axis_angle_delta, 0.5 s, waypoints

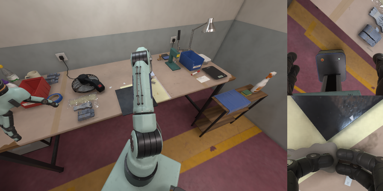R 340 -853 1, -1 0 -100, 100 7 -1, 3, tips 0 -14 157, 15 11 158, -15 11 158. L 565 -96 267, 0 0 -100, 0 -100 0, 152, tips 0 92 177, 15 -91 178, -15 -91 178. Camera 2 -72 705, 28 -61 -74, -91 -41 0

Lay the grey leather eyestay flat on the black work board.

right position: -0.1 -0.1 -0.3; rotation: 0.56 0.72 0.42 0.3; gripper: 1.4; thumb: 0.0 -0.5 0.3; index: 0.0 0.7 0.2; middle: 0.0 0.6 0.2
left position: 0.0 0.0 0.0
